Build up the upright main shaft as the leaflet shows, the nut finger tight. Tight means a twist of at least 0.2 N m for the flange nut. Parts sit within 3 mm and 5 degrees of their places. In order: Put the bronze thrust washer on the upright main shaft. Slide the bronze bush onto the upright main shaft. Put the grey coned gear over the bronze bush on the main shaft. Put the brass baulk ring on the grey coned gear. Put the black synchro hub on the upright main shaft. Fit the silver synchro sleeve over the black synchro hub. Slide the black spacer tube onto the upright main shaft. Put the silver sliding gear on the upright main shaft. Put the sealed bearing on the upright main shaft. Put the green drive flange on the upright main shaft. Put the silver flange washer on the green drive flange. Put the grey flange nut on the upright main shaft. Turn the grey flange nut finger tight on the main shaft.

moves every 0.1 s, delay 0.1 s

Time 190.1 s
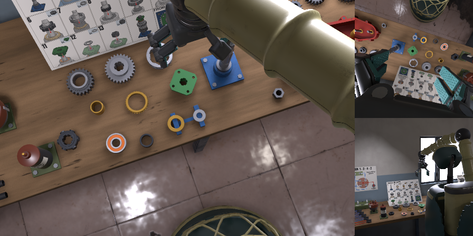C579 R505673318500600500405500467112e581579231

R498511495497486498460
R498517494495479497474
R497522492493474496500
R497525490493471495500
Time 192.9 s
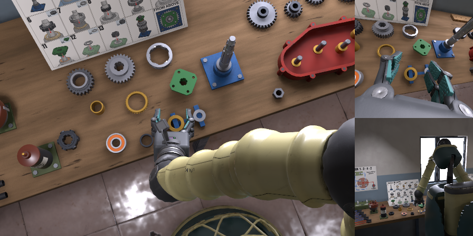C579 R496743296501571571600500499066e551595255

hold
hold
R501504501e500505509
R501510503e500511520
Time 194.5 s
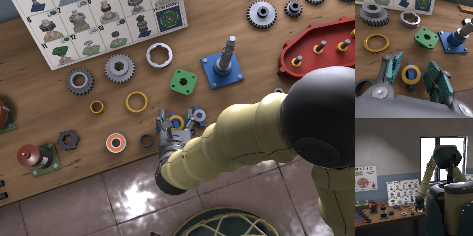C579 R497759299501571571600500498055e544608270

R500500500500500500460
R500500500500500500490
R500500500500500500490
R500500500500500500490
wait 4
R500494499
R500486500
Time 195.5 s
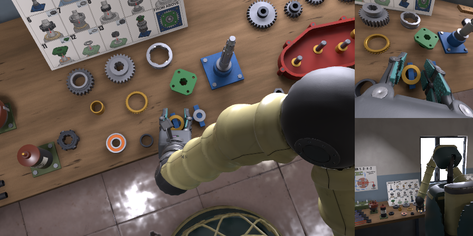C579 R497759299501571571600500498046e544608270

R502474502e521483490
R505464505500499499500e533476487
R510456511500497500500e546472485
R514453517500495500500e555473486
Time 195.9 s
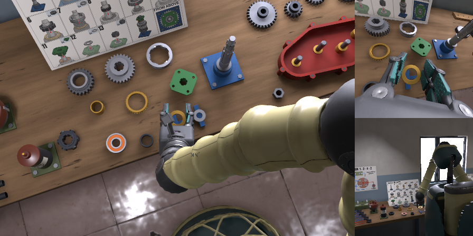C579 R499746301500571571600500500046e553601266

R518454522500494500500e561476488
R521457525500493500500e563481488
R523459527500492500500e564485489
R524460528501492500500e563489489
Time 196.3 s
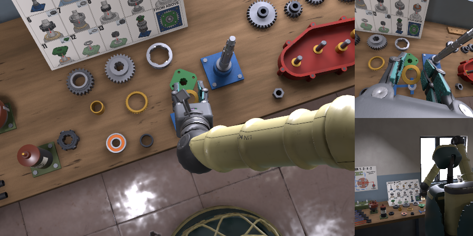C579 R507726311493571570600500510046e580590260

R524461529501492500500e562493489
R525463530500492500500e561497489
R525463530500492500500e559500489
R525464530501492500500e557505492
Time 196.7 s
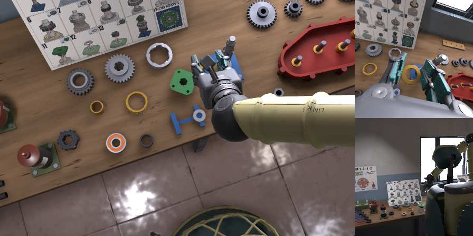C579 R518709324484571569597500523046e608587255

R524472529501494500500e560516506
R522481527500495500500e561527521
R518494521500497499500e545526523
R511501513e525518517
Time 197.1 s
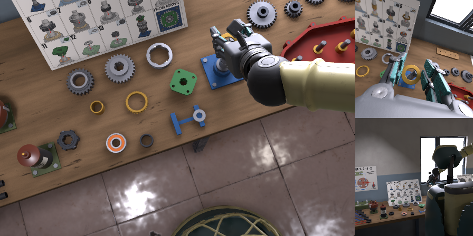C579 R528699337477571567595500532046e634594258

R503502505501500500500e509509508
hold
hold
hold
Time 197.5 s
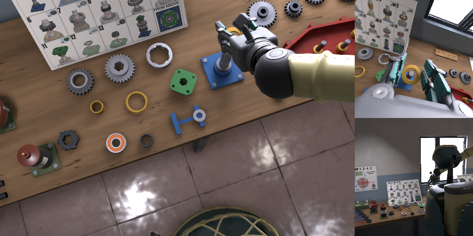C579 R530699339477571567595500532046e641599262

hold
R499499499
R499499499
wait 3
R500505502
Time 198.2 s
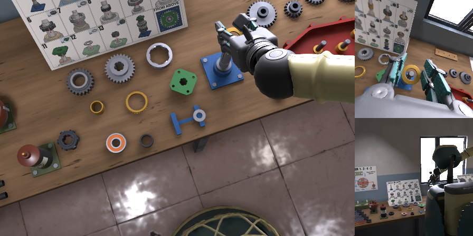C579 R530699339477571567595500532046e640598262

R500510503
R500518504
R500525503e496509518
R500529502500499500500e496512521
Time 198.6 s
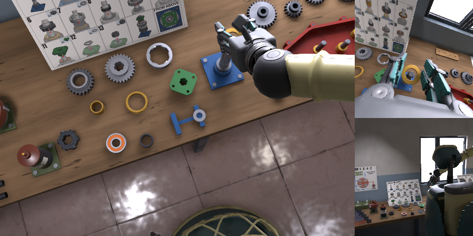C579 R530704340478571567595500532046e639600265

R500529501e495512521
R500527499e495511520
R500525498e495511518
R499518499
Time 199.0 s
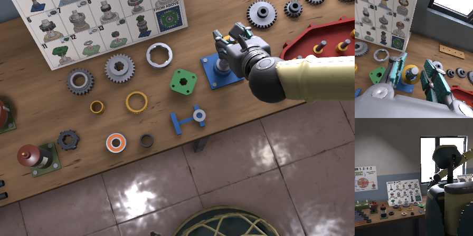C579 R530716340477571567594500533046e637605274

R499512500
R500511499
R500515499
R500523500
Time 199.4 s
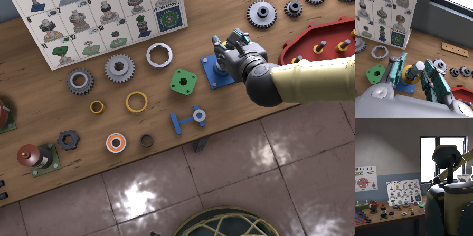C579 R530723340477570567594499533046e635608279

R500527500e497518521
R500528499
R500526500
R499519500
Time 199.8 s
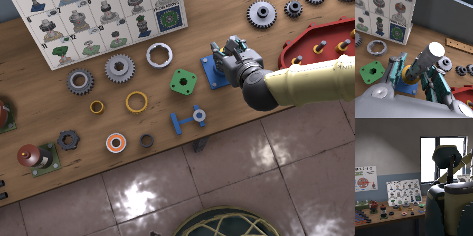C579 R530734340477571567595500533046e633614287

R499513499
R500511499
R500513500
R500516500
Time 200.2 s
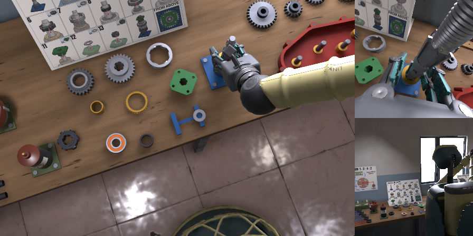C579 R530742340477571567594499533046e631619292

R499516500
R499513499e500512511
R500508499e502509507
hold
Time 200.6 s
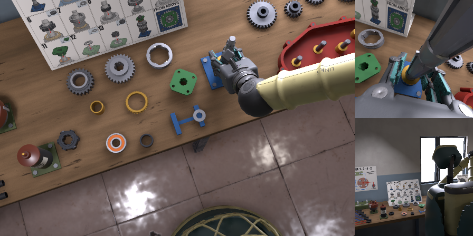C579 R530748340477571567594499533046e630624297

hold
R500500500500500500500
hold
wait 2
R499500500500500500516
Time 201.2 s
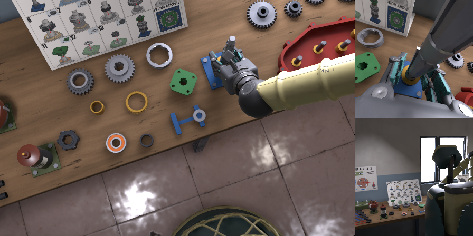C579 R530749340477570567594500533045e630625297

hold
hold
hold
R500499499
R501498496
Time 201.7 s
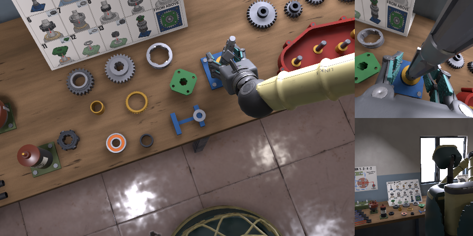C579 R530749340477570567594500533062e630625298

R503495491
R506489482499500500500
R508482472
R501480467e503483483
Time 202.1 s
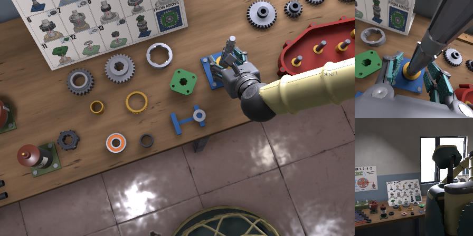C579 R532746336477571567594500533062e632622295

R490483465500500500492e490484489
R475490467e469485496
R462495469e450487502
R453499475e441491505
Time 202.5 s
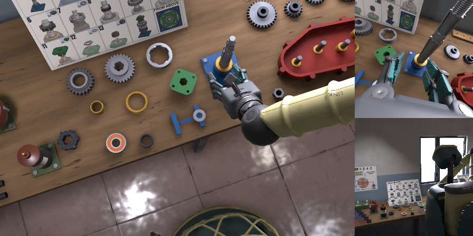C579 R528739321477571567594500533054e627615290

R449500481e439494504
R449500486500500500500e442497503
R448499489e445499501
R446499491e447501499
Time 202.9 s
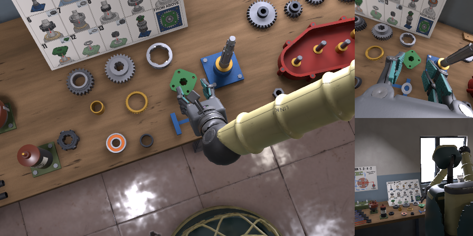C579 R506739312478571567595500532054e601611291

R446499493e450503498
R447499495e453505497
R447499496e455507497
R447499496e457508496
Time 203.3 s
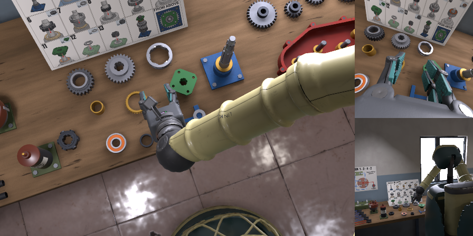C579 R482739309478571567595500532054e578612290

R447499496e457509495
R447499496e458511494
R447499497e460512494
R452503498e463514496
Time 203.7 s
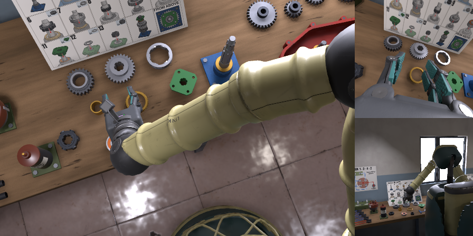C579 R459738307478571567595500532054e559616288

R459507499e467516497
R474510501e477514500
R489511502e488510502
R498507503e496505502
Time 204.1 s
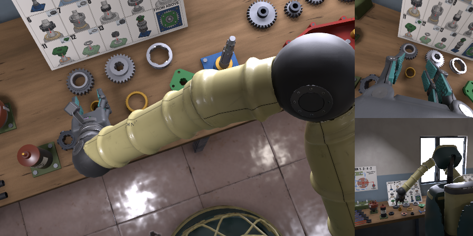C579 R441742306478571567595499532054e544622286

Re499503501
hold
hold
hold
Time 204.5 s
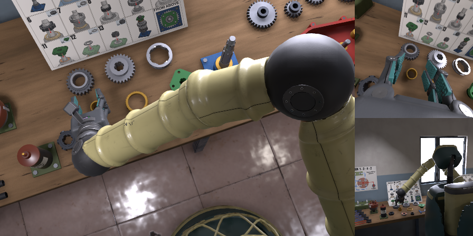C579 R441743307477571567595500533054e543624287

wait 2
R501500501
hold
R500500500
hold
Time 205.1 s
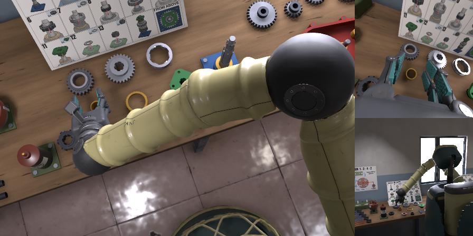C579 R441743307477571567594500533054e544624287

hold
R500504501
R501510503
R502517505
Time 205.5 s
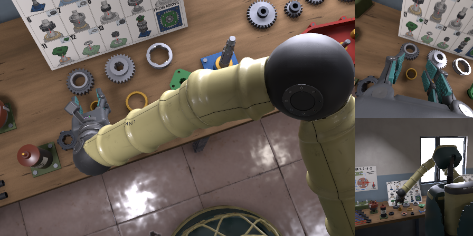C579 R441745307477571567594500533054e543624287

R502523506e492514508
R501523505e492515508
R501520502e492513506
R500515501e493510504
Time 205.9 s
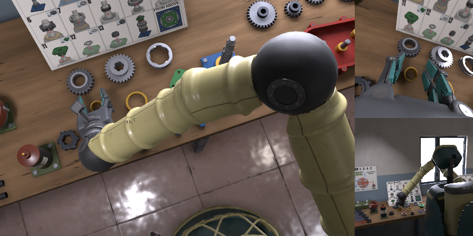C579 R441754310477571567594500533054e540629290

R500512500e494508503
R500508500e496505501
Re499502500
hold
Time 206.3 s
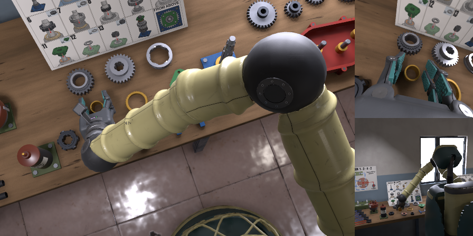C579 R441759310477571567594500533054e538632291

R500499500500500500460
R500500500500500500460
R500500500500500500460
hold
hold
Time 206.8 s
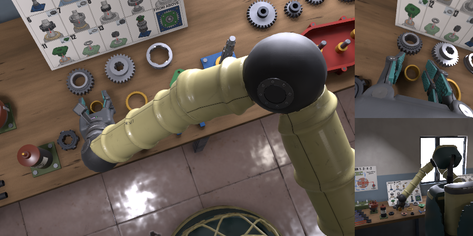C579 R441759310477571567594500533053e538633291

R500500499500500500460
hold
hold
R500500500
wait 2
R500494500
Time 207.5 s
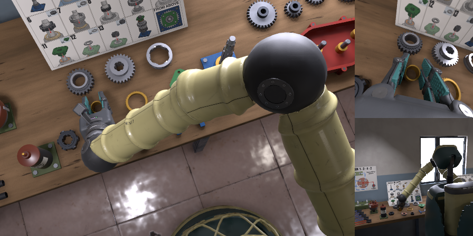C579 R441759310477571567594500533034e538632291

R501487500
R505476501e514486497
R511469503e523481498
R524467508e533477499
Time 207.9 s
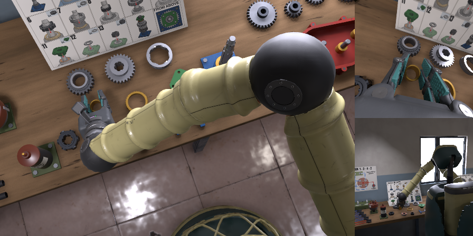C579 R442753310477571567594500533034e541629290

R535469512e542476500
R541471513e547477501
R543472514e549478500
R544473514e550480498
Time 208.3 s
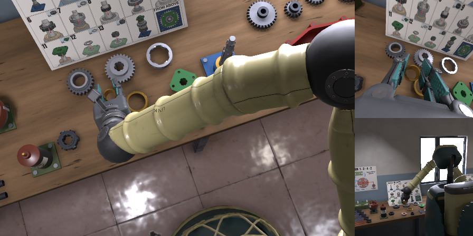C579 R456739314476571567594500533034e559618290

R543473514e551482496
R543473514e552483494
R543472514e553485493
R543472514e553487491
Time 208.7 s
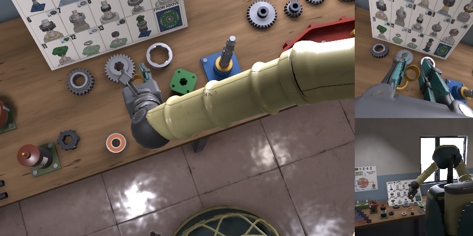C579 R475727321476571567594500533034e582610289

R543473514e554489489
R543473513e554492487
R543472514e555494486
R543472514e554496484
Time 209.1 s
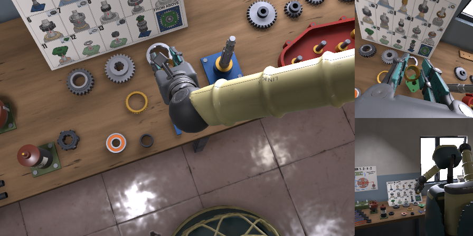C579 R494715327476571567594500533034e607605284

R543473514e554499483
R542474513e553502482
R542475514e551504482
R539480513e546507485
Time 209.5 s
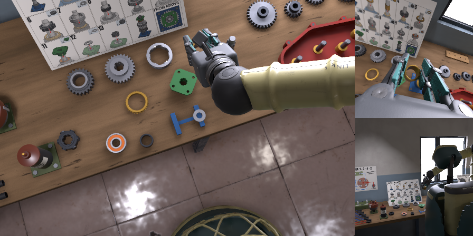C579 R513703333476571567594500533034e632605277

R535489511e538509489
R524497508e525509494
R514502505
R505502502
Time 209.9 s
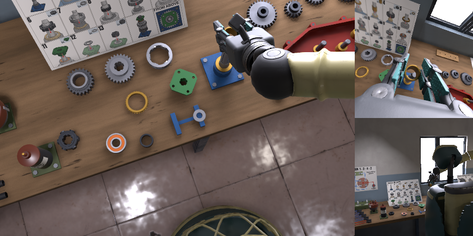C579 R529698338476571567594501533034e649609272

hold
hold
hold
R501505502
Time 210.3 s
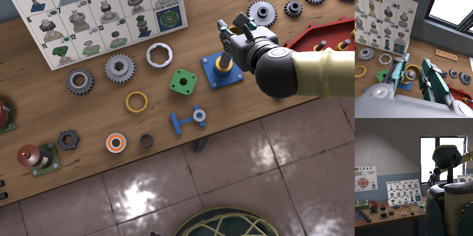C579 R530698338477571567594500533034e650609272

R501511504
R501520504
R500526502e494509515
R500529500e494511517
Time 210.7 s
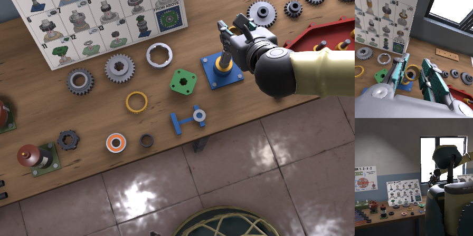C579 R531703340477571567594500533034e649611274

R500530499e493511517
R500525499e494509514
R500519499e495508511
R500514499
